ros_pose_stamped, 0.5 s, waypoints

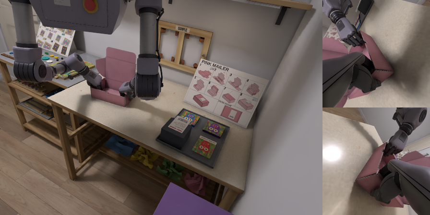R 232 -128 33, 36 -11 -93, 35 94 3, 4, tips 14 31 124, 21 49 121, 5 50 120, -12 48 66, -27 38 54. L 291 80 32, 40 4 -92, 21 97 14, 3, tips 13 -37 124, 21 -55 122, 5 -56 120, -12 -43 56, -28 -40 51. Base. Camera -765 -271 676, 82 -6 -56, 1 -99 12
right_pose: {position: {x: 0.2316, y: -0.1280, z: 0.0326}, orientation: {x: 0.175, y: 0.966, z: -0.020, w: 0.189}}
right_gripper: {position: 0.0036}
right_thumb: {thumb_x: 0.0143, thumb_y: 0.0307, thumb_z: 0.1237}
right_index: {index_x: 0.0207, index_y: 0.0490, index_z: 0.1205}
right_middle: {middle_x: 0.0050, middle_y: 0.0496, middle_z: 0.1203}
right_ring: {ring_x: -0.0120, ring_y: 0.0478, ring_z: 0.0662}
right_little: {little_x: -0.0273, little_y: 0.0381, little_z: 0.0538}
left_pose: {position: {x: 0.2912, y: 0.0798, z: 0.0323}, orientation: {x: 0.117, y: 0.972, z: 0.046, w: 0.201}}
left_gripper: {position: 0.0034}
left_thumb: {thumb_x: 0.0127, thumb_y: -0.0369, thumb_z: 0.1241}
left_index: {index_x: 0.0212, index_y: -0.0547, index_z: 0.1217}
left_middle: {middle_x: 0.0050, middle_y: -0.0559, middle_z: 0.1202}
left_ring: {ring_x: -0.0118, ring_y: -0.0430, ring_z: 0.0557}
left_little: {little_x: -0.0278, little_y: -0.0403, little_z: 0.0506}
base: {forward: 0.0000, left: 0.0000, turn_left: 0.000}

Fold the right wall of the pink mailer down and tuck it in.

right_pose: {position: {x: 0.2308, y: -0.1282, z: 0.0158}, orientation: {x: 0.183, y: 0.964, z: 0.015, w: 0.193}}
right_gripper: {position: 0.0000}
right_thumb: {thumb_x: 0.0195, thumb_y: 0.0671, thumb_z: 0.1077}
right_index: {index_x: 0.0199, index_y: 0.0413, index_z: 0.1162}
right_middle: {middle_x: 0.0050, middle_y: 0.0387, middle_z: 0.1129}
right_ring: {ring_x: -0.0118, ring_y: 0.0440, ring_z: 0.0620}
right_little: {little_x: -0.0272, little_y: 0.0381, little_z: 0.0544}
left_pose: {position: {x: 0.2887, y: 0.0821, z: 0.0257}, orientation: {x: 0.118, y: 0.972, z: 0.049, w: 0.197}}
left_gripper: {position: 0.0000}
left_thumb: {thumb_x: 0.0199, thumb_y: -0.0689, thumb_z: 0.1089}
left_index: {index_x: 0.0203, index_y: -0.0436, index_z: 0.1167}
left_middle: {middle_x: 0.0050, middle_y: -0.0445, middle_z: 0.1147}
left_ring: {ring_x: -0.0119, ring_y: -0.0437, ring_z: 0.0566}
left_little: {little_x: -0.0276, little_y: -0.0404, little_z: 0.0505}
base: {forward: 0.0000, left: 0.0001, turn_left: 0.000}
